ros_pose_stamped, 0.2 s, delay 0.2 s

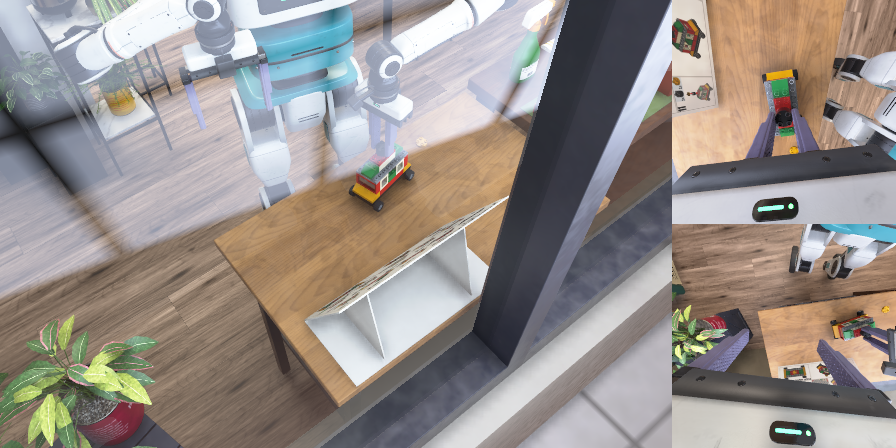R 376 -226 372, 0 0 -100, 0 100 0, 128. L 387 95 149, 0 0 -100, -87 -49 0, 30. Base. Camera 1314 -307 1215, -57 17 -81, 34 94 -5
right_pose: {position: {x: 0.3763, y: -0.2264, z: 0.3719}, orientation: {x: 0.000, y: 1.000, z: 0.000, w: 0.000}}
right_gripper: {position: 0.1280}
left_pose: {position: {x: 0.3865, y: 0.0952, z: 0.1487}, orientation: {x: 0.863, y: -0.505, z: -0.001, w: 0.000}}
left_gripper: {position: 0.0302}
base: {forward: 0.0000, left: 0.0000, turn_left: 0.000}

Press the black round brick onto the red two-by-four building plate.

right_pose: {position: {x: 0.3765, y: -0.2264, z: 0.3718}, orientation: {x: 0.000, y: 1.000, z: 0.000, w: 0.000}}
left_pose: {position: {x: 0.3861, y: 0.0949, z: 0.1418}, orientation: {x: 0.865, y: -0.503, z: 0.000, w: 0.000}}
left_gripper: {position: 0.0207}
base: {forward: 0.0000, left: -0.0001, turn_left: 0.000}
